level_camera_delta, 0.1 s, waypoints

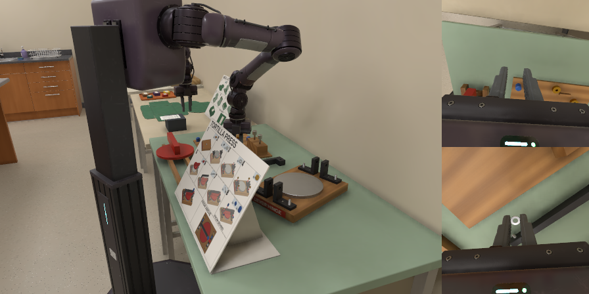R 59 504 1256, 0 100 0, 98 0 -20, 14. L -186 426 1625, 0 100 0, 94 0 34, 25. Base. Camera 1396, -1 37 93, 100 2 0

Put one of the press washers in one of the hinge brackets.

R596494444500540500496 L500500500500500500500 B500500500
